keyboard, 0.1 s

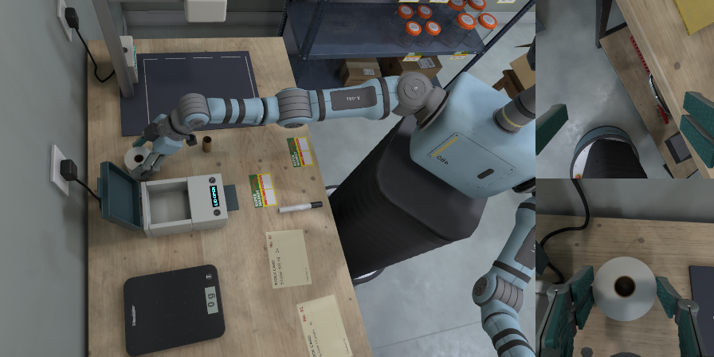R -189 841 421, -60 79 -16, -26 0 97, 71. L 528 845 -121, -29 94 -17, -93 -24 29, 120. Camera 1800, 16 90 41, 98 -17 0

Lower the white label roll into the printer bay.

R> d1 r11 x11
